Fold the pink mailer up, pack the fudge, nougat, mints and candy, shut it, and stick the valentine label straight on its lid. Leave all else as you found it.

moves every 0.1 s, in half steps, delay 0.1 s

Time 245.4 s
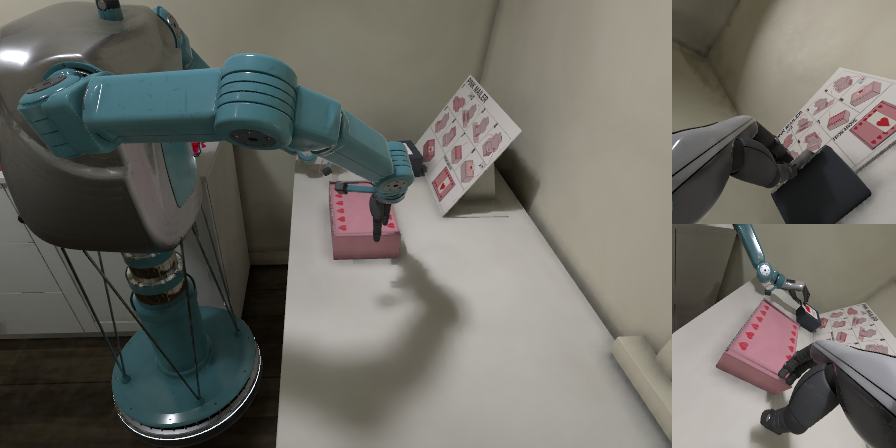C538 R528638428499600493520507598050t515514624i521579625m504579625e479549373 L538654547587547518454588491000t515456624i520447625m504446625e422622552

hold
hold
L500482500500500496500
L498460501502500490500
L497436499503500486500
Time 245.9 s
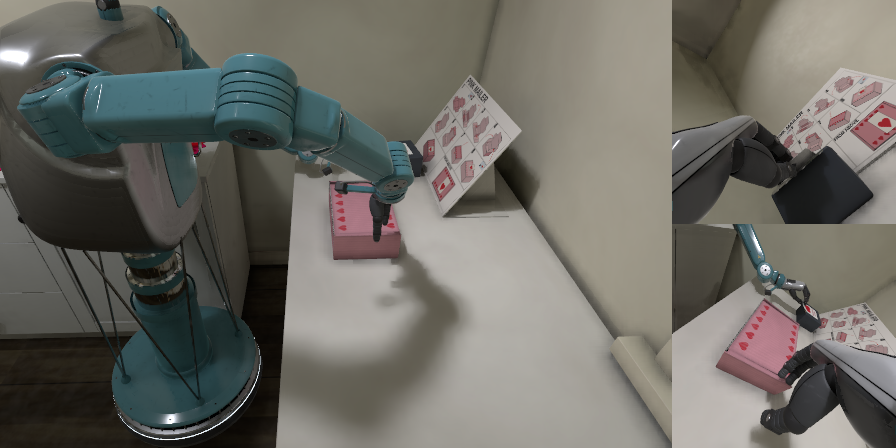C538 R528639428498600493520507598050t515514624i521579625m504579625e479549373 L538651547588545518456589491000t515456623i521447625m505446625e421622553

L496422495503500486500
L495416483502502488500
L489422463502502490500
L479450429501504493500
L473480399500506496500
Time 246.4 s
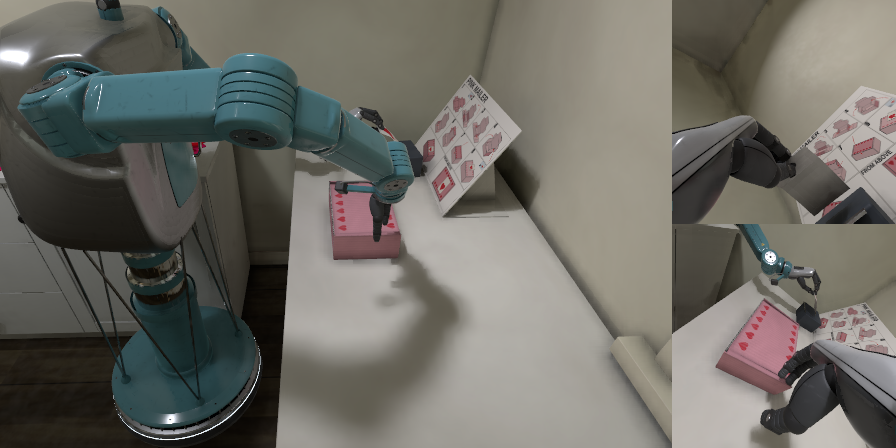C538 R528638428499600493520507598050t515514624i521579625m504579625e479549373 L536632542592535518465594493000t515455623i521447625m505446625e417622555

L468498381499506498500
L465502376500506500500
L465502376500506500500
L467504375499508498500t505466480
L467504375499508498500
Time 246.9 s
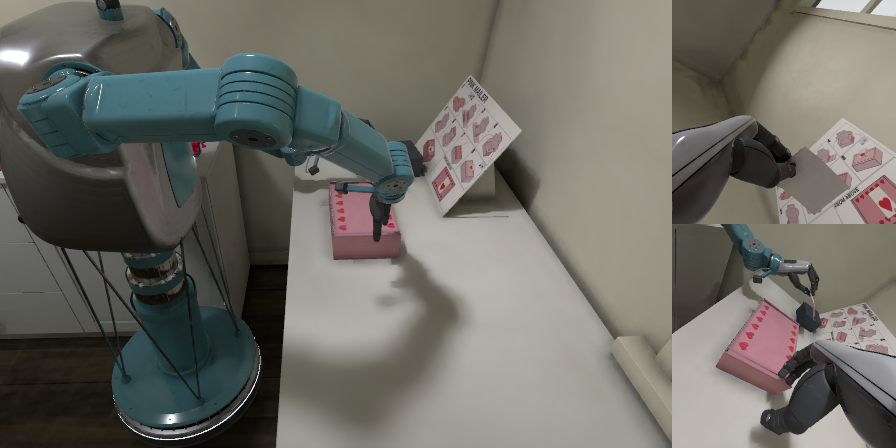C538 R528638428498600493520507598050t515514624i521579625m504579625e479549373 L529631514593535514466594495000t515455623i521447625m505446625e414629545

L465504376500506500500e501522439
L465502376500506500500
L467502375500508500500
L468504377500508500500
L469504385500506500500
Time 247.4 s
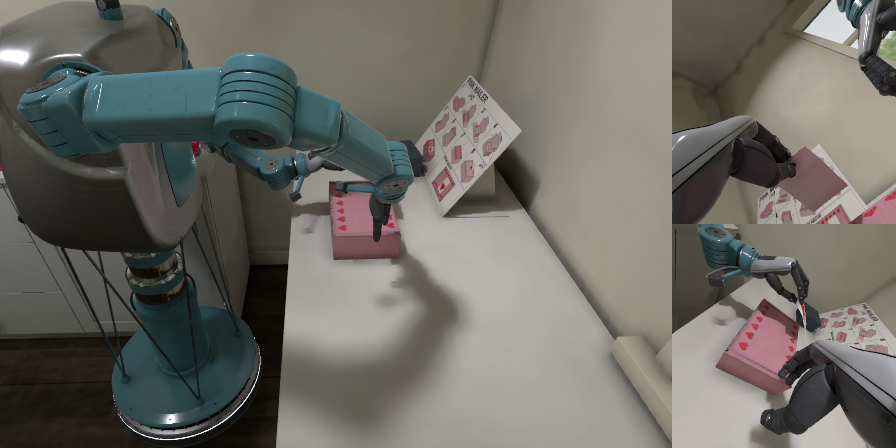C538 R528638428499600493520507598050t515514624i521579625m504579625e479549373 L519632478594534508466594497000t515455623i521447625m505446625e414636524

L480502426
L490500472
L499500498
L501500502500502500500m500514492
hold
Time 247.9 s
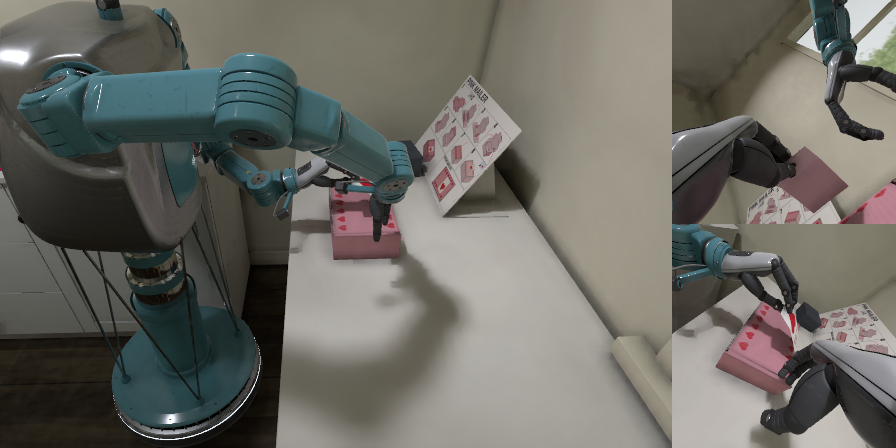C538 R528638428499600493520507598050t515514624i521579625m504579625e479549373 L515632466594534506466594498000t515455623i521447625m505446625e414636518

R501504517 L502510499
R501512549e509518527 L504530498501498502500
R503516575e515532541 L499542498500498504500
R504518581e514534548 L490544498499498509500
R503518579e512536549 L482542499498500516500
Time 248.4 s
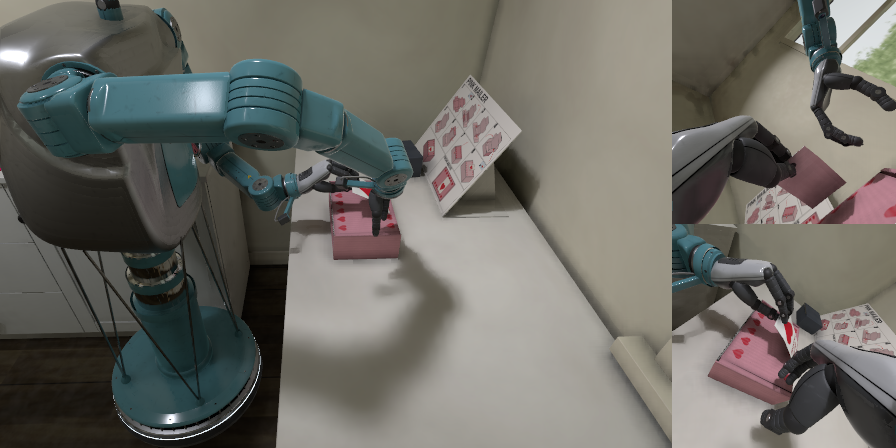C538 R529641438498600493520507598050t515514624i521579625m504579625e482554380 L515638465593536506464593498000t515456623i521447625m507446625e414637517

R501520580e511542552 L480540498498500522500
R499524574e507542549 L485536500499500529500
R497524564e505540543 L491530499498500531500
R498526546e501536532 L493522499498500527500
R499530524e499536518
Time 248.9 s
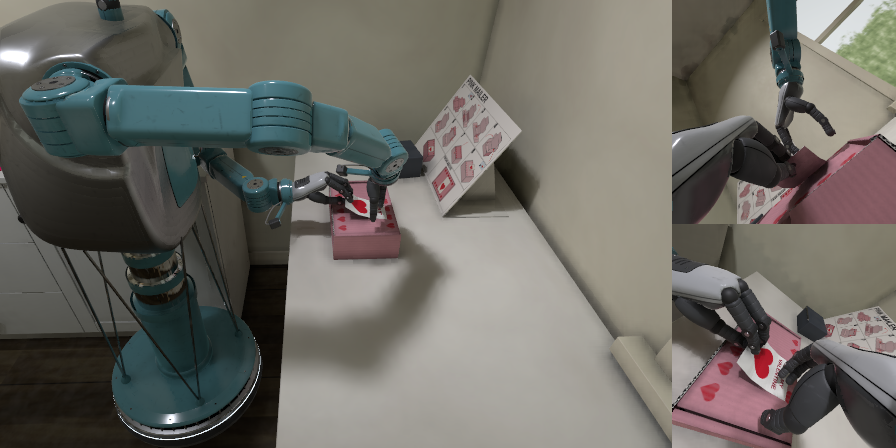C538 R528647457498600493520507598050t515514624i521579625m504579625e483564392 L511648465583556506444583496000t515456623i521447625m507446625e408638515

R501526508e498528505 Lm498515491
R500514500e499516498 L500500500
hold
hold
R500502500
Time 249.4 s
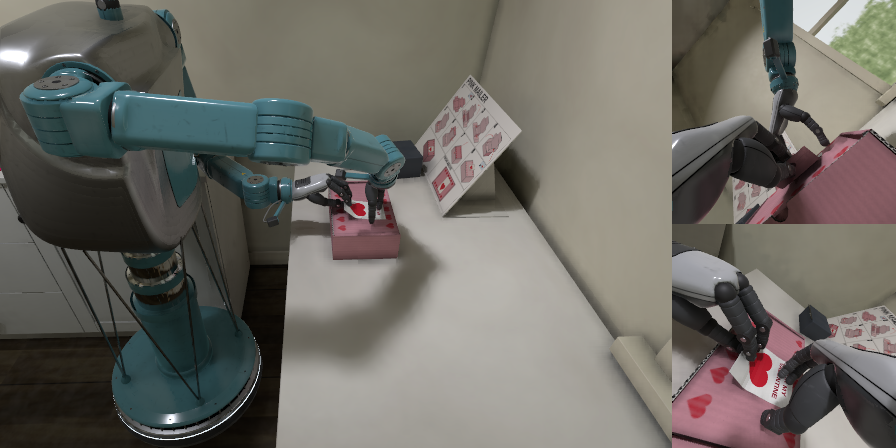C538 R528651459499600493520507598050t515514624i521579625m504579625e483568393 L511649465581559506441581496000t515455623i521447625m505446625e407638515

Ri500501500
R500506500m500500501
R500510500
R499512498m500501501
R499514498i500502500
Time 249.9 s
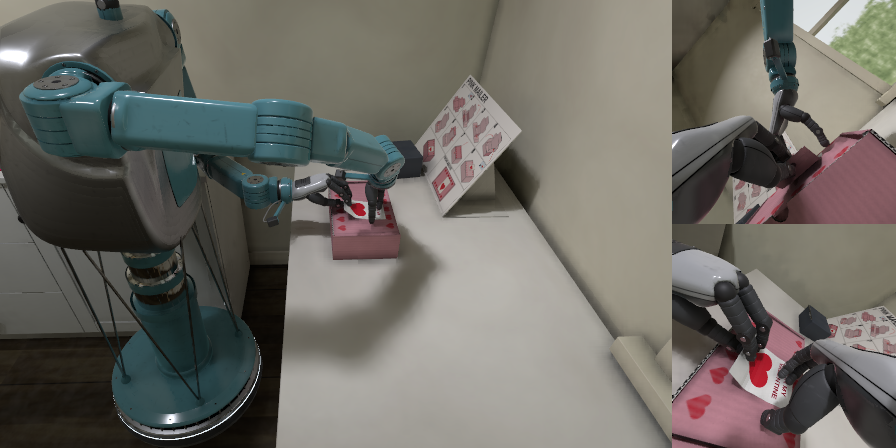C538 R529651459499600494520506598049t515514624i521578625m504578625e483568393 L511649465581559506442581496000t515455623i521447625m505446625e407638515

hold
hold
Ri500503500m500503501 L500498500499500503500t504474487i498520490m500511494
Ri500504501 L500498500500500504500t501491496i500507497m500504498
R498514496m500504502 L500496500t500501500i500499500m500499500
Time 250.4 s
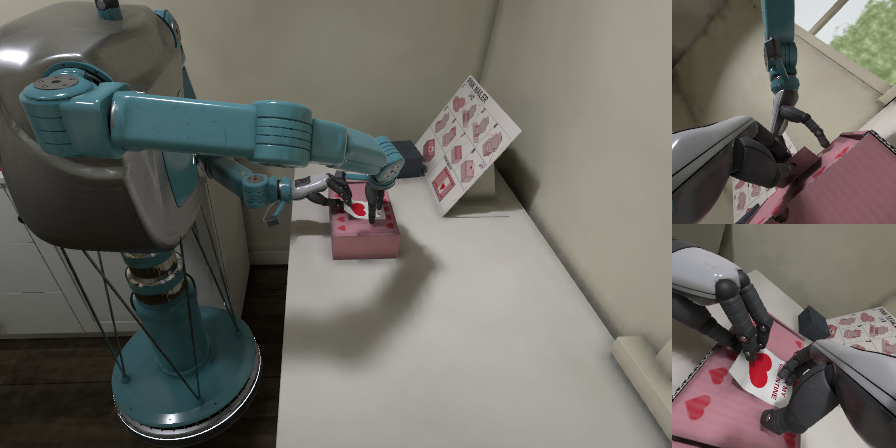C538 R529651459499600495520505598048t515514624i521578625m504578624e483569392 L511649465580560506440580496000t515456624i522447625m506446625e407638515

Lt500501500i499499500
R499516498i500504501m500504502 L498498501t500501500i499498500m500498500
Ri500504500 L498500501t500502500i500498500m500498500
Ri499505500m500505502 L497500499t500507500i500494500m500494500
L496500500t500511500i500493500m499494500
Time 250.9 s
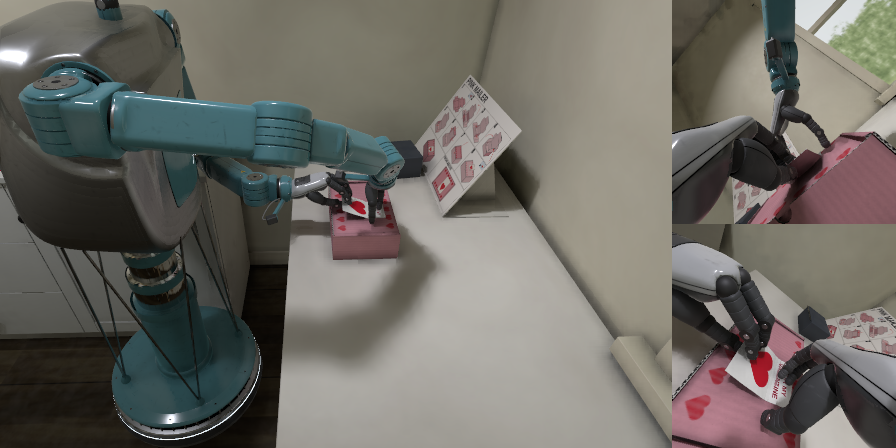C538 R529651459499600495520505598049t515514624i521578625m504578625e483569392 L510649465580560506440580496003t515461624i521443625m505442625e407638515

L493500499t500511500i500496500m499496500
R498514496m500506502 Lt500508499
Ri500505500m499507502 L490498498
L488498498t499504500
Ri500503501 L488500496t499502500
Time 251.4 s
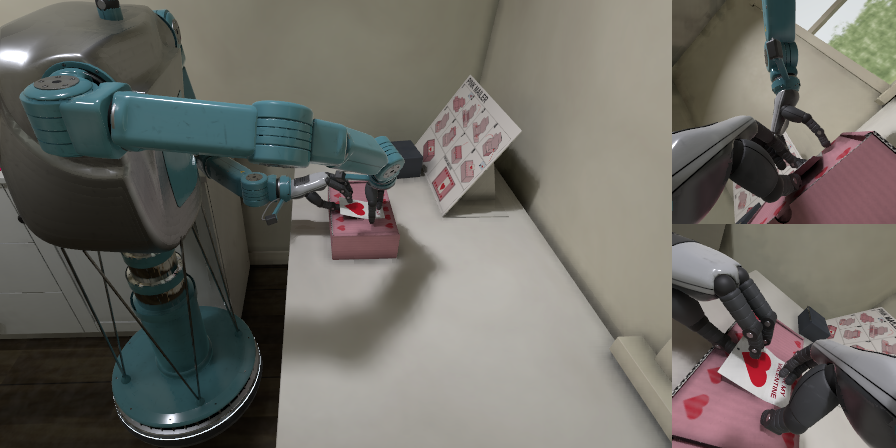C538 R529651459499600495520505598051t515514624i521581625m505579625e483569392 L510648465580560506440580496017t516471624i521439625m504438625e406638515

Ri500501501 L488500496
Rm499506502 L486500497t499500500
Ri501500500m499506502 L489500500t500498501
Ri501499500 L494502500t500497501
Ri501498499 L494502500t500497500
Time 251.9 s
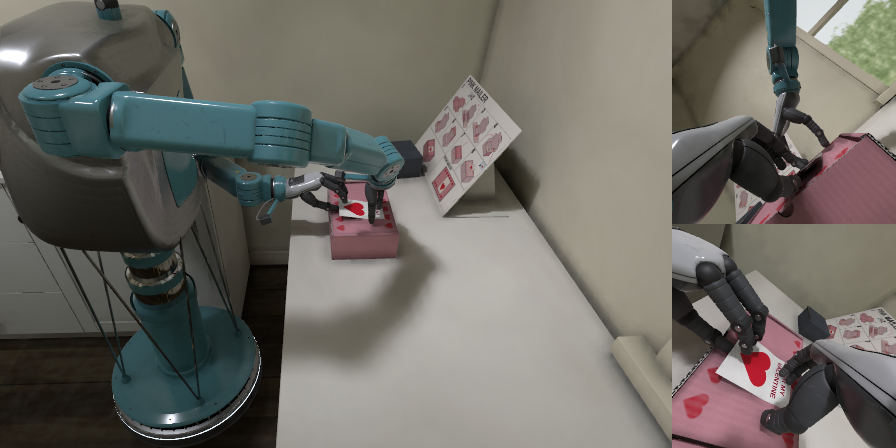C538 R528651459499600495520505598051t515514624i521582626m504579625e483569392 L506648465580560506440580496017t515471624i521439625m504438625e404638515

L494500500
Ri500498500
hold
hold
Rm499507502
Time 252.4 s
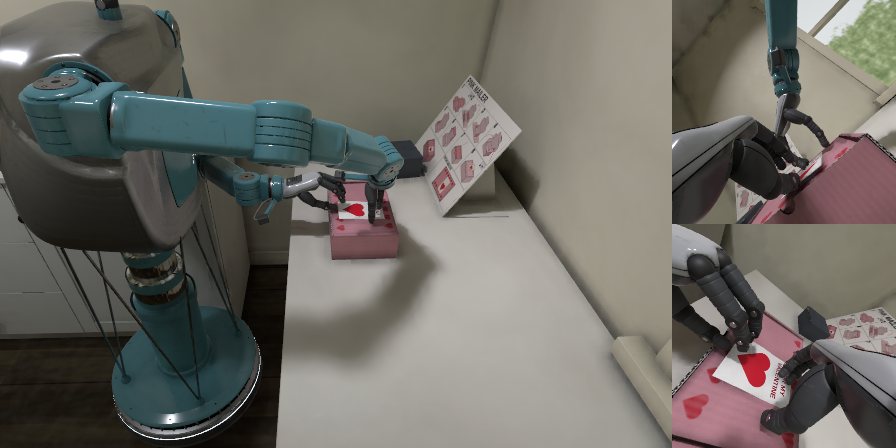C538 R528651459499600495520505598050t515514624i521580626m504579625e483569392 L505648465580560506440580496015t515469624i521439625m504438625e403638515

Ri500499500
L504502500
hold
L504502500
hold
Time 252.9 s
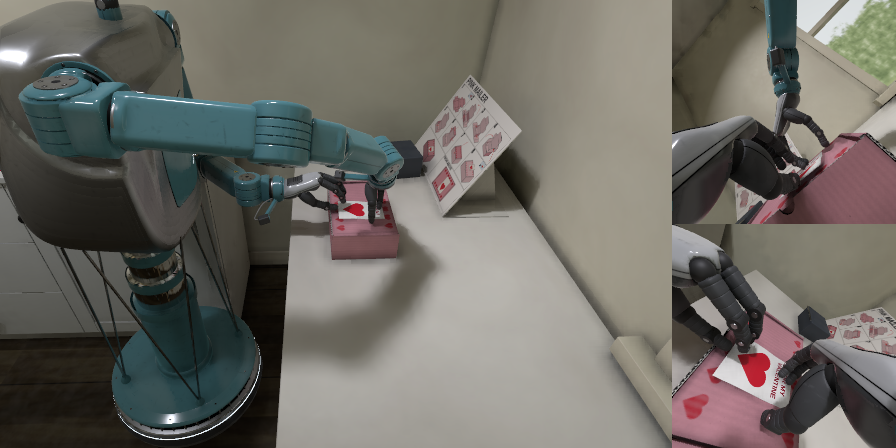C538 R528651459499600495520505598050t515514624i521580626m504579625e483569392 L506648465580560506440580496015t515469624i521439625m504438625e403638515

Ri499498499
hold
Rm500508502 L494498502t500504500i500495500m500495500
Ri500501500 L485494506500502504500
Ri501501501 L481490527499504507500
L486484560500510506500
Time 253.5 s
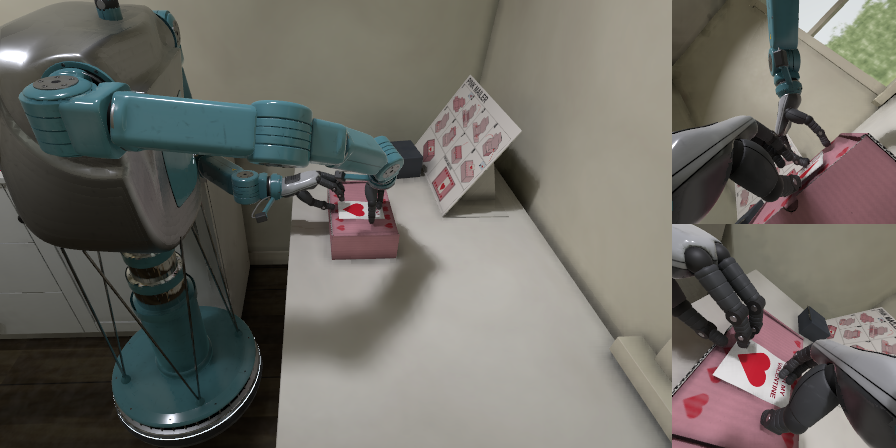C538 R528651459500600495520505598050t515514624i521579625m504580625e483569392 L503647467578562505438578497023t515472624i521434625m504434625e401638518

Rm499507502 L489482587500514504500e479486600
L490478602500516504500e483474620
L490478606500516506500e484458628
L489476609500518506500
L492480586500514506500
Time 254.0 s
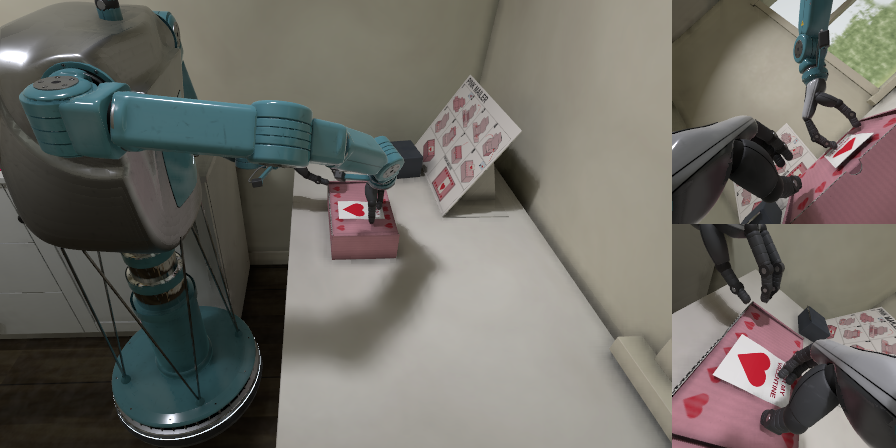C538 R528651459499600495520505598050t515514624i521579625m504580625e483569392 L500642489575566495435576505024t515472624i521434625m504433625e397633541

Ri500501500 L499490544
hold
hold
R499516498
R497516499
R486514497
